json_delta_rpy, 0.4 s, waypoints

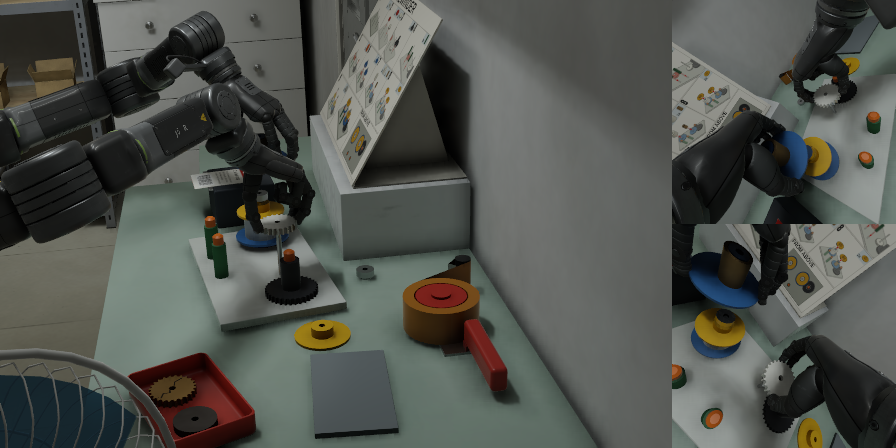R 584 -118 971, 0 0 -100, 92 38 0, 50, tips 16 14 124, 23 79 125, 6 79 125, -10 42 56, -22 42 51. L 575 33 1019, 0 0 -100, -81 58 0, 81, tips 15 -1 124, 21 -96 127, 4 -98 126, -12 -96 122, -27 -96 107. Base. Camera 442 -1449 1537, 16 90 -40, 98 -19 -4

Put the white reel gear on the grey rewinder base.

{"right": {"position": {"x": -0.4, "y": 0.3, "z": -31.9}, "grip": 0.37, "thumb": {"thumb_x": 0.5, "thumb_y": 14.1, "thumb_z": -1.7}, "index": {"index_x": -0.8, "index_y": -7.6, "index_z": -0.9}, "middle": {"middle_x": 0.0, "middle_y": -7.7, "middle_z": -1.7}, "ring": {"ring_x": -0.2, "ring_y": 0.1, "ring_z": -0.3}, "little": {"little_x": 0.6, "little_y": -0.8, "little_z": -0.4}}, "left": {"position": {"x": -0.1, "y": -0.1, "z": 0.2}, "grip": 0.69, "thumb": {"thumb_x": 0.3, "thumb_y": -28.7, "thumb_z": -2.1}, "index": {"index_x": -1.3, "index_y": 7.2, "index_z": 1.1}, "middle": {"middle_x": 0.9, "middle_y": 9.9, "middle_z": -0.6}, "ring": {"ring_x": 0.7, "ring_y": 3.2, "ring_z": 0.2}, "little": {"little_x": 0.1, "little_y": 0.0, "little_z": 0.1}}, "base": {"forward": -0.1, "left": 0.1, "turn_left": 0.0}}
